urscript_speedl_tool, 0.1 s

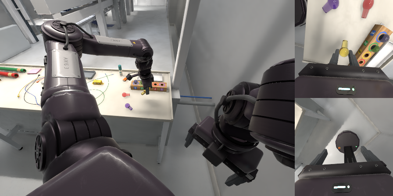R 158 342 116, 0 100 0, 64 0 -77, 110. L -5 496 577, 7 99 15, -24 -13 96, 30. Camera 584, 0 70 72, 100 0 0

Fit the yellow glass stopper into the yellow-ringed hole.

speedl(in_tool([0.000, 0.000, 0.000, 0.00, 0.00, 0.00]), a=5) # right
rq_move(0) # right
speedl(in_tool([-0.045, 0.118, -0.002, -0.07, -0.64, -0.16]), a=5) # left
rq_move(255) # left
